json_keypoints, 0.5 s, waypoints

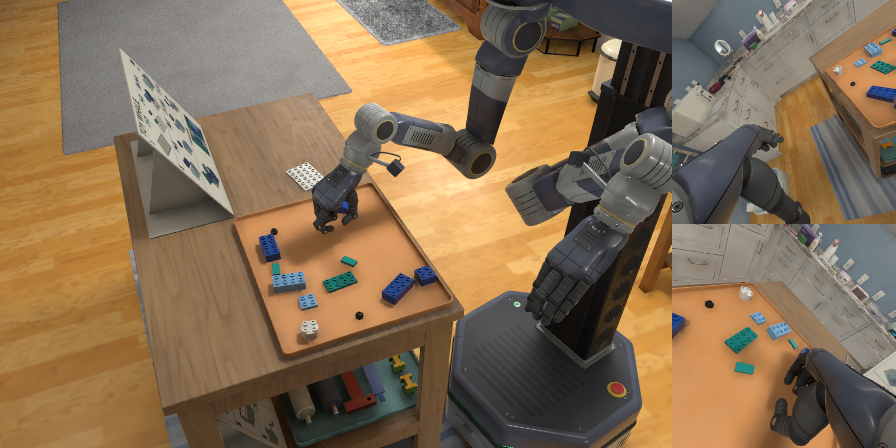R 508 -226 43, 0 0 -100, 100 3 0, 11, tips 17 29 107, 18 65 108, 6 43 74, -10 41 66, -21 39 59. L 382 238 180, 0 0 -100, -100 0 0, 96, tips 15 12 123, 21 -106 124, 4 -106 125, -13 -107 122, -28 -104 102. Camera 1009 638 920, -38 -65 -65, -84 53 -5
{"right": {"points": [508.6, -225.3, 163.3, 492.8, -226.4, 43.4, 523.5, -225.4, 43.3], "thumb": [17.1, 28.6, 106.9], "index": [17.7, 65.3, 107.7], "middle": [6.1, 43.4, 74.3], "ring": [-9.8, 40.5, 66.2], "little": [-21.4, 38.8, 59.4]}, "left": {"points": [381.5, 238.8, 300.1, 323.6, 238.5, 180.1, 439.6, 238.5, 180.2], "thumb": [15.1, 12.0, 123.1], "index": [21.1, -105.7, 124.2], "middle": [4.0, -106.2, 125.3], "ring": [-12.5, -106.9, 121.5], "little": [-28.1, -104.4, 102.2]}}

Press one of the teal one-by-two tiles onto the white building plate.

{"right": {"points": [524.9, -161.3, 145.8, 510.0, -165.2, 25.9, 539.7, -158.1, 25.8], "thumb": [17.1, 28.5, 106.9], "index": [17.6, 65.4, 108.1], "middle": [6.1, 44.2, 74.0], "ring": [-9.9, 40.7, 66.2], "little": [-20.9, 38.7, 59.2]}, "left": {"thumb": [15.0, 12.0, 123.1]}}
